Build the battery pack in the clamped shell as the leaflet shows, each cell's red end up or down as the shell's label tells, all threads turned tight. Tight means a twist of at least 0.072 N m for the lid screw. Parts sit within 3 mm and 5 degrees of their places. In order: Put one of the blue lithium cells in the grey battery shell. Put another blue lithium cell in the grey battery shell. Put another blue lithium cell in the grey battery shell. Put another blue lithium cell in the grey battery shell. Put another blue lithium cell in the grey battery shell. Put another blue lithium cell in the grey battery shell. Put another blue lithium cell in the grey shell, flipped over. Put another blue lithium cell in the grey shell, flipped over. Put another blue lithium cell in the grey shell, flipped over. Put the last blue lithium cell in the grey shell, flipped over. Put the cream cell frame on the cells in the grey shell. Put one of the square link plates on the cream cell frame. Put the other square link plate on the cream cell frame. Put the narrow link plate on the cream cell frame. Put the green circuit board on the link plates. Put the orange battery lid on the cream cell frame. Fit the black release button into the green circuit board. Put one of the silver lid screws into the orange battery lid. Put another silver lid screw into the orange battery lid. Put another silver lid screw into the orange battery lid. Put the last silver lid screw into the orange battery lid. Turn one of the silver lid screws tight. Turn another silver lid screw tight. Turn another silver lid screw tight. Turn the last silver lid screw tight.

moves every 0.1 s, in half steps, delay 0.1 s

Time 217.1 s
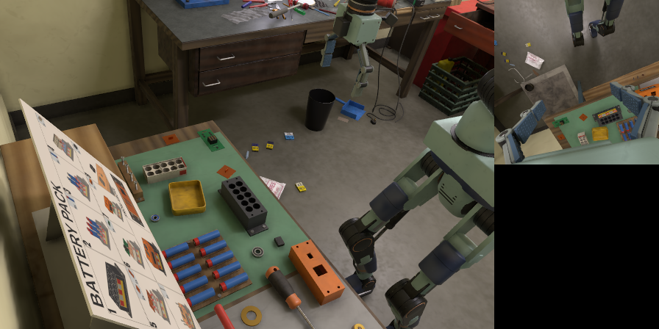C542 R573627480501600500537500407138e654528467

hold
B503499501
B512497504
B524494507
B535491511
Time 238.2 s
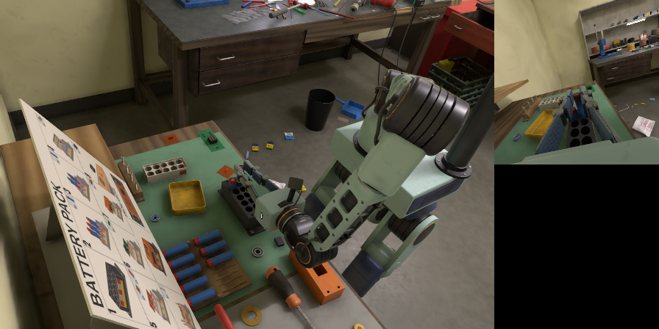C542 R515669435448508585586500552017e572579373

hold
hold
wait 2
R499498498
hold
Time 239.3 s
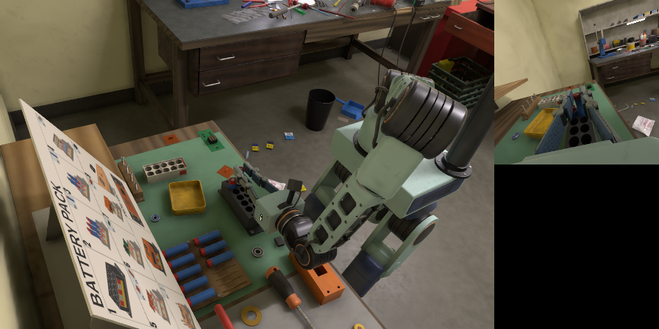C542 R515670435449508585586500552017e572579373

R500520500
R500514500
hold
hold
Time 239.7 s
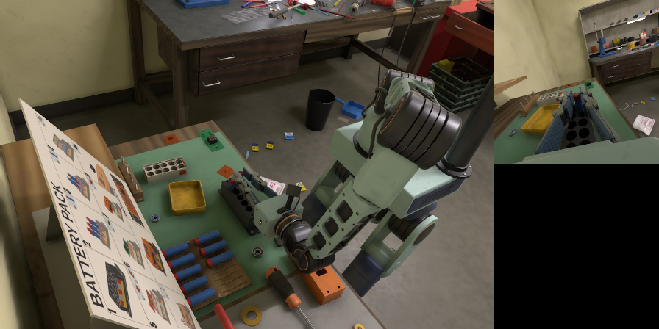C542 R515674435448508585586500552017e571583371

hold
R499500498500500500510
R499500498500500500507
hold
hold
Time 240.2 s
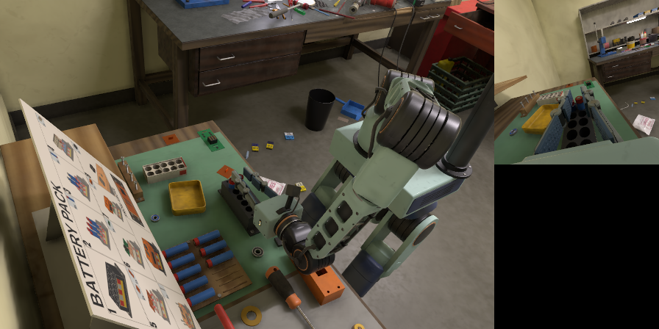C542 R515674434448508585586500552024e571583371

hold
hold
R500488500499498498496
R498478494498496494500
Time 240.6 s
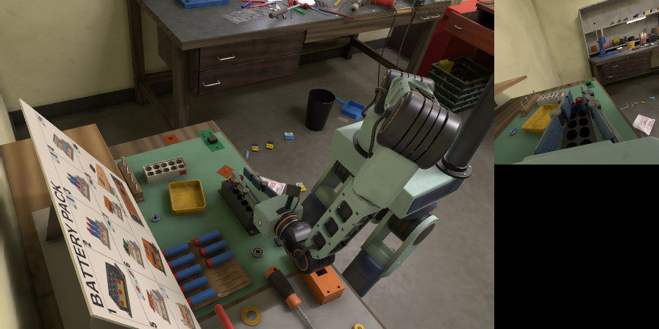C542 R515673435448508585586500552023e571582372

R492484479495488482500
R486500464491476468500
R480510451488466455500
R476512440487460446500
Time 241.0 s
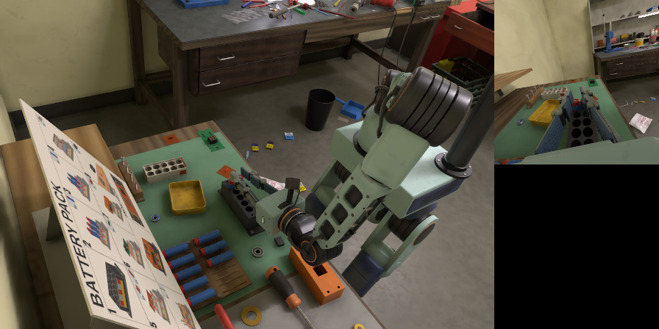C542 R513672429440522577577488563020e573569378

R475514435485458443500
R476514437485460443500
R476514437484458441500
R476514437484458441500
